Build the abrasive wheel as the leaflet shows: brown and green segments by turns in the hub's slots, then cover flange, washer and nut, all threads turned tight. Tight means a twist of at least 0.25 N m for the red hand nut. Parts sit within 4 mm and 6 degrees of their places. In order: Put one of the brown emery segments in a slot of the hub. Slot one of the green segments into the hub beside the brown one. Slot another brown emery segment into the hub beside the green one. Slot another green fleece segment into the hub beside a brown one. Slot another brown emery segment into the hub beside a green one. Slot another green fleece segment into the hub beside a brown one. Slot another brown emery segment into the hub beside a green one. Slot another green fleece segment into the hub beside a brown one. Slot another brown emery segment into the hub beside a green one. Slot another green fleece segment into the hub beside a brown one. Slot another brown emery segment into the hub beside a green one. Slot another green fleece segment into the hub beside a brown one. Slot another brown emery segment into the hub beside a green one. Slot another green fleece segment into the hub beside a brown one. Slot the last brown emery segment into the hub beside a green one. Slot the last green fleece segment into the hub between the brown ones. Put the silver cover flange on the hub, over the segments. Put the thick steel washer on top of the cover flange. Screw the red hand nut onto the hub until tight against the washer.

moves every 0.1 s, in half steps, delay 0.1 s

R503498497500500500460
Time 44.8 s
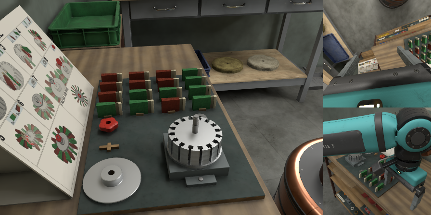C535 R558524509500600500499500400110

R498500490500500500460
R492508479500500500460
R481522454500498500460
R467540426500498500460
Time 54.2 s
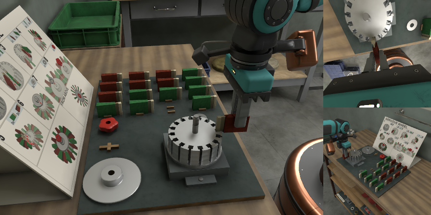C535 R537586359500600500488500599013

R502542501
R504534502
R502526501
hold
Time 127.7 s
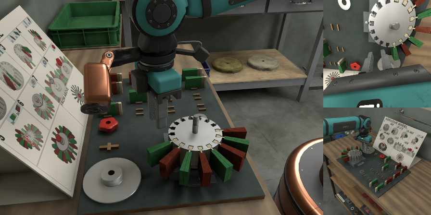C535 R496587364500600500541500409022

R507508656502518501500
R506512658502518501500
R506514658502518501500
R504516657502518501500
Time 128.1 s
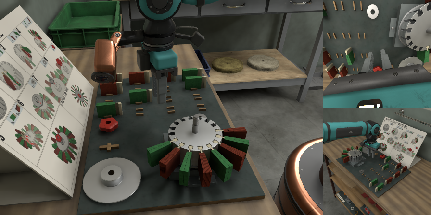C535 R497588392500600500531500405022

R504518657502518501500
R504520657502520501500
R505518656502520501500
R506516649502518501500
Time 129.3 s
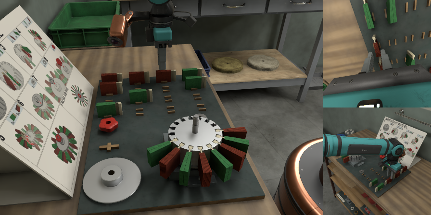C535 R498594442500600500511500401022

hold
hold
hold
R502498496
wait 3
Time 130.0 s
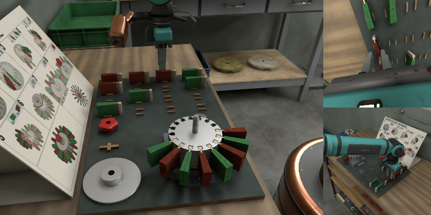C535 R498594441500600500511500401022

hold
R503510499
R501524498
R501538498
R501540498
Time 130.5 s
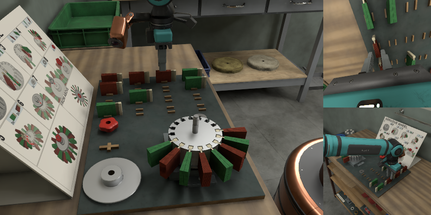C535 R498596441500600500511500401022

R503532499
R503520499
hold
hold
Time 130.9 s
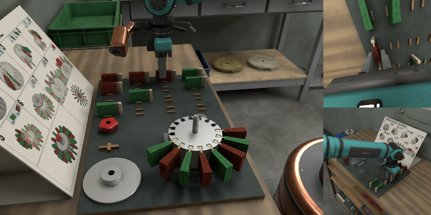C535 R498602441500600500511500401022

hold
hold
R503498499500500500478
hold
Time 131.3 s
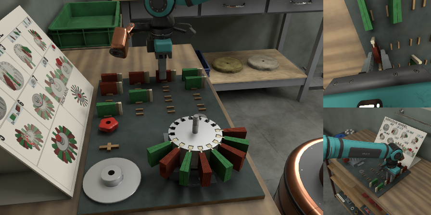C535 R498602441500600500511500401022

hold
hold
R501494498
R501478498
R501456498
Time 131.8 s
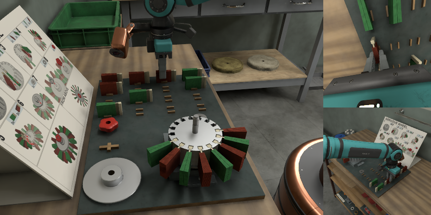C535 R498602441500600500511500401013

R501424498
R501402492
R500398470
R500412441
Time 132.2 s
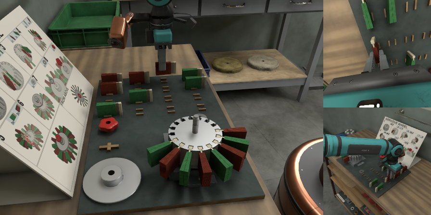C535 R498593441500600500511500401013

R498442403
R495468373
R494486351
R495494340
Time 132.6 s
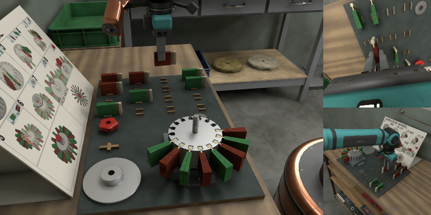C535 R497582425500600500511500401013

R495496335
R495498335
R495498335
R495498335
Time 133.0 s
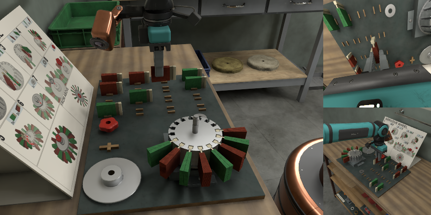C535 R496582403500600501511501401013

R495498335
R494498337
R495500344
R495502355
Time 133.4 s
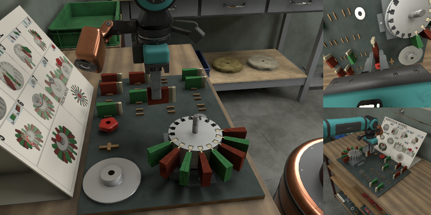C535 R495582373500600501511501401013

R496502386
R497500418
R500500456
hold
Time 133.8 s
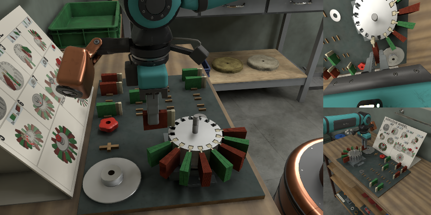C535 R494582356500600501511501401013

hold
R503496499
hold
hold
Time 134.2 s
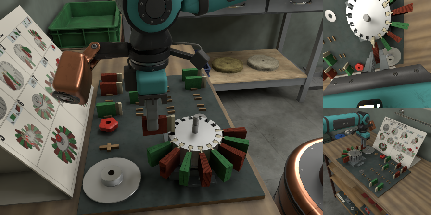C535 R494583354500600500511500401013

hold
hold
R501496503
R502496505
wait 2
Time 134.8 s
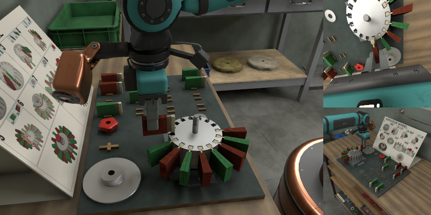C535 R494583354500600500511500401013

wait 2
R501502503
R501506503500502500500
R501512503
R502516501
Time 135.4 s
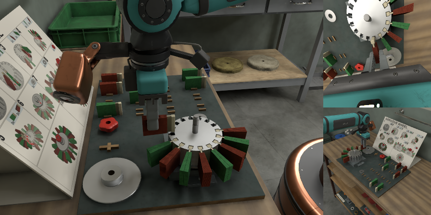C535 R494583354500600500510500401013

R502526501
R502536501
R502542501
R501542503
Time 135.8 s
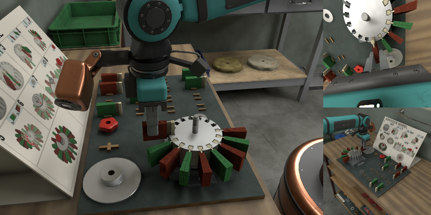C535 R494587354500600500510500400013

R501534503
R503524503
R502512501
hold
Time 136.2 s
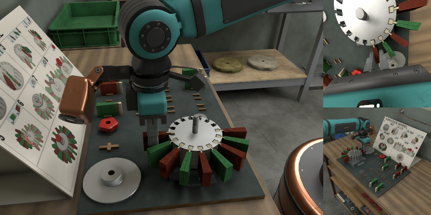C535 R493594354500600500510500400013

hold
hold
hold
R501498503500500500510
R501498503500500500509
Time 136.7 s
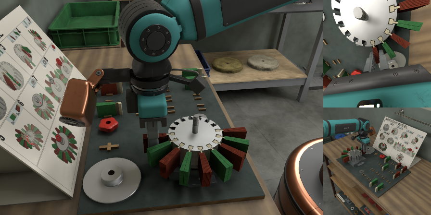C535 R493594354500600500510500400013

hold
hold
R504484502
R504464502
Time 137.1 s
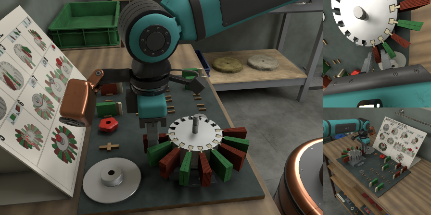C535 R493595354500600500510500400022

R503450503
R500452509
R495464526
R490480552
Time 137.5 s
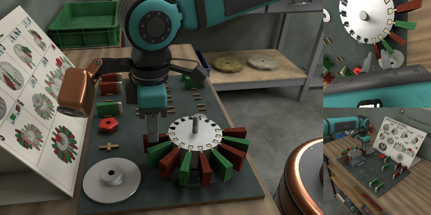C535 R493588355500600500510500400022

R482488584
R475496614
R471500634
R468508646
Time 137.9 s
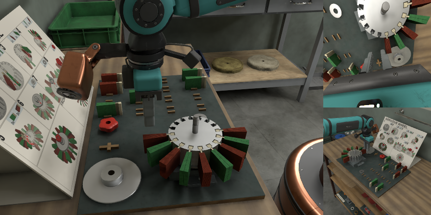C535 R491587365500600500510500400022

R466514649
R465524651
R468528646
R468530639502498501500
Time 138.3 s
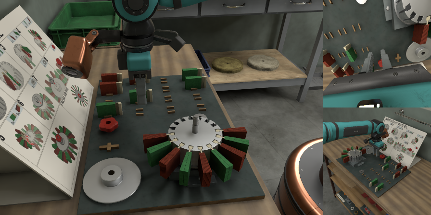C535 R485589388500600500510500400022

R476526618
R481518590
R490510557
R496502529
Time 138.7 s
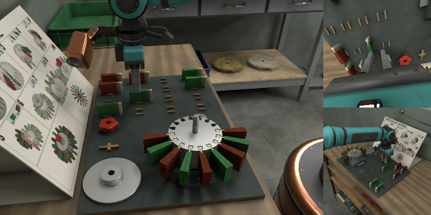C535 R481594408500600500510500401022

R499500513
hold
hold
hold
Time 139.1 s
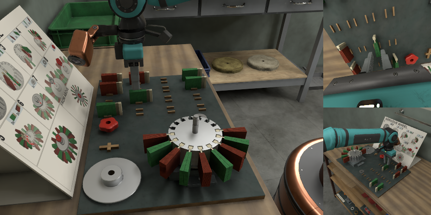C535 R480594412500600500511500401022

hold
hold
R501498498
hold
hold
R503498499
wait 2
R503512499
R503526499
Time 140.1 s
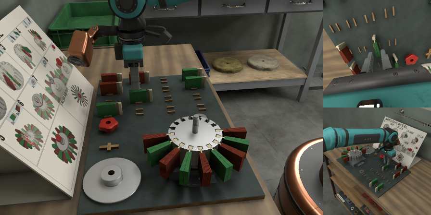C535 R480595412500600500511500401022

R503536499
R502538501
R502530501
R502522501
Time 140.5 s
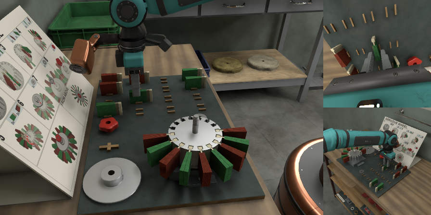C535 R480601412500600500511500401022

hold
hold
hold
hold
R501498498500500500478
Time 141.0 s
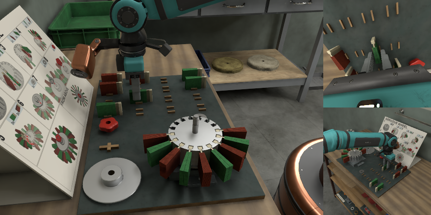C535 R480602412500600500511500401022

hold
hold
hold
R502486501
R502468501
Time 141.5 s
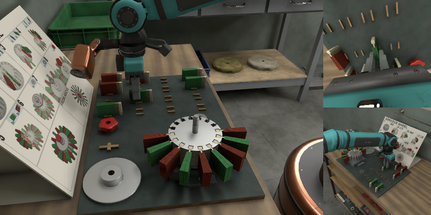C535 R480602412500600501511500401013

R503440499
R504410495
R509398480499504502500
R515402456500510500500
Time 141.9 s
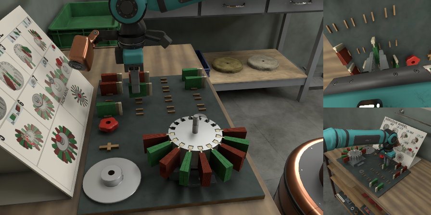C535 R480593411500600500511500401013

R523426429500516500500
R530456404500522500500
R535480387498526499500
R537492378498528499500
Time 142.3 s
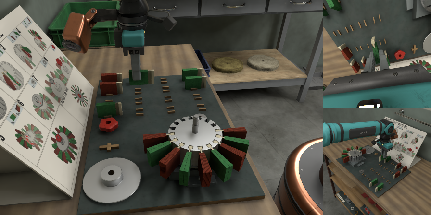C535 R483582402500600501503501400013

R538496375498528499500
R539498373500528500500
R540498377499528502500
R537500383499526502500
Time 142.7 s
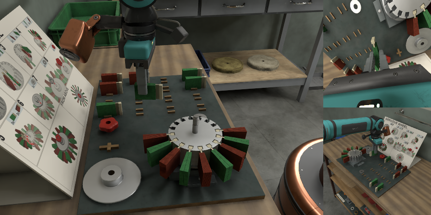C535 R488582382500600500488500401013

R533502403498522499500
R525502426498516499500
R517500453498510499500
hold
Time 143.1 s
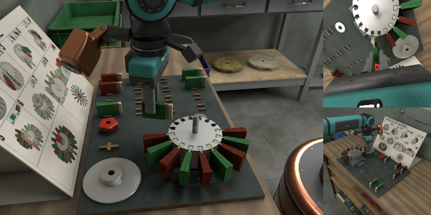C535 R493582366500600500475500403013

hold
hold
hold
hold
hold
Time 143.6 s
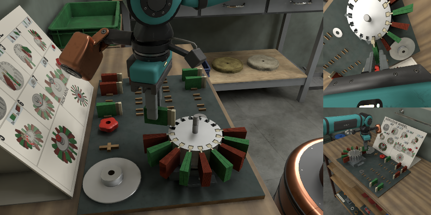C535 R494583362500600500473500404013

hold
R501496503
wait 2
R501502503500502500500
R501506503
R501512503
R503516503
R504526502
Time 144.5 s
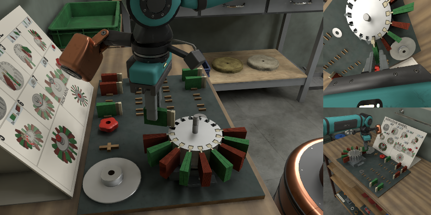C535 R494584363500600500472500404013

R504536502
R502542501
R502544501
R502534501
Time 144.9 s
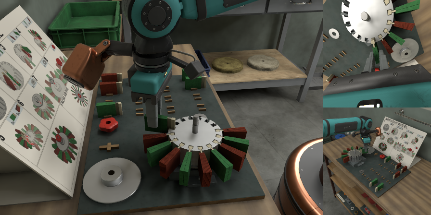C535 R494589363500600500472500404013

R501526503
hold
hold
hold
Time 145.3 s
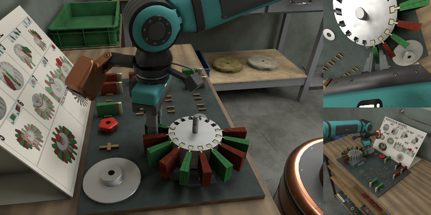C535 R494594363500600500472500404013

R502498501
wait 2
R502498501500500500510
R502498501500500500509
hold
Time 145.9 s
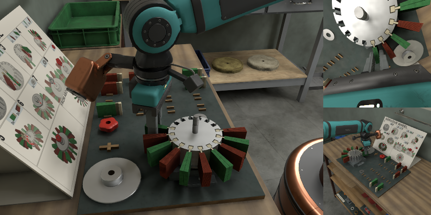C535 R494594363500600500472500404023

hold
R501484503
R501462503
R501450503
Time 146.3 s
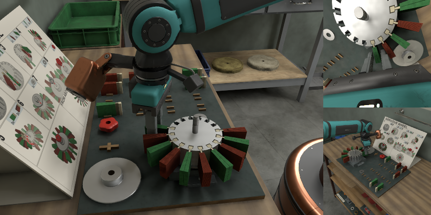C535 R494593363500600500472500404022

R502452505
R493468516499498502500
R481482538500494504500
R462496564499488506500
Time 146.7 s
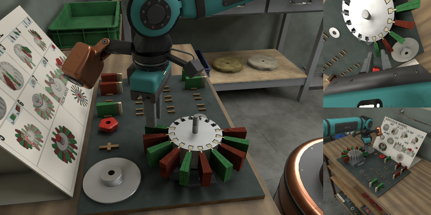C535 R494587364500600500472500404022

R445504594500484511500
R431510614499480513500
R423514628501476513500
R421516633501476513500
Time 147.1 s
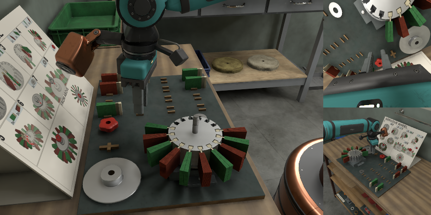C535 R485588378495600499481498402022

R420516635502476514500
R419518637502476514500
R420518635502476514500
R420514631502476514500
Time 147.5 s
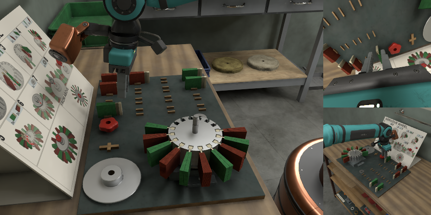C535 R472591399488599498495498400022

R425514624502476514500
R435508607503480512500
R452506582502486510500
R470502552
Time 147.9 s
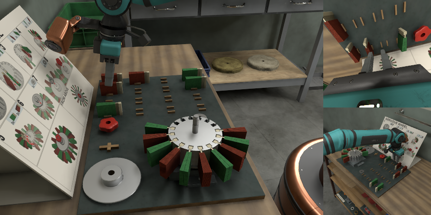C535 R460594419481598497508499400022

R486500527503496503500
hold
hold
hold
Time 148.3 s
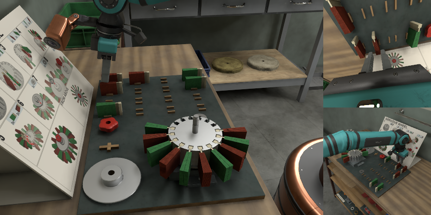C535 R457594423480598498510500401022

hold
hold
hold
R502498496
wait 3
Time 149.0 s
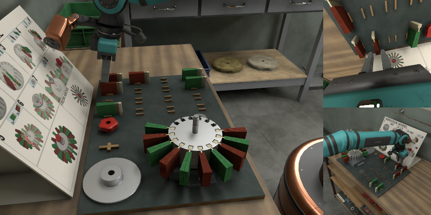C535 R457594423479598498510500401022

hold
R503510499
R503524499499498502500
R503538499
R502540501
